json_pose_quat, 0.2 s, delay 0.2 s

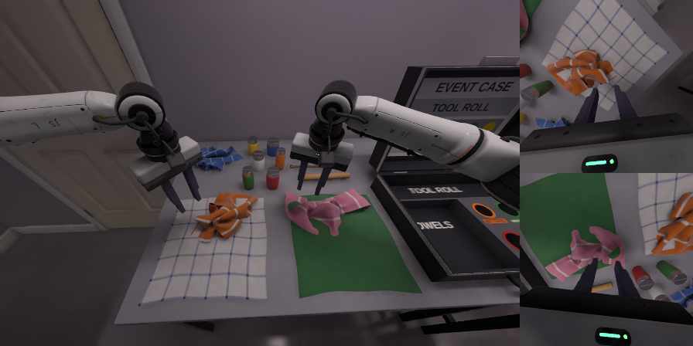R 481 -143 980, 7 -3 -100, 39 92 0, 40. L 425 191 989, 0 0 -100, -77 64 0, 38. Base. Head 0 45. Camera 151 0 1369, 71 0 -71, 0 -100 0
{"right": {"position": [0.481, -0.143, 0.980], "rotation": [0.037, 0.196, 0.980, -0.007], "gripper": 0.040}, "left": {"position": [0.425, 0.191, 0.989], "rotation": [0.002, -0.423, 0.906, 0.001], "gripper": 0.038}, "base": [0.000, 0.000, 0.000], "head": [0.001, 0.784]}

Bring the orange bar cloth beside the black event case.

{"right": {"position": [0.496, -0.125, 0.973], "rotation": [0.050, 0.124, 0.991, -0.007]}, "left": {"position": [0.441, 0.173, 0.987], "rotation": [0.000, -0.523, 0.852, 0.000]}}
